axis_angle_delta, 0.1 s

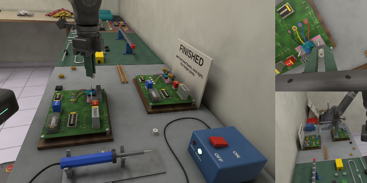R 410 191 109, 0 0 -100, 8 100 0, 12. Base. Camera 613 -329 361, -7 86 -51, 99 12 7

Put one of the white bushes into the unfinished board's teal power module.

position: -0.7 -0.6 -0.5; rotation: -0.09 0.12 -0.99 2.1; gripper: 0.0
base: 0.0 0.0 0.0
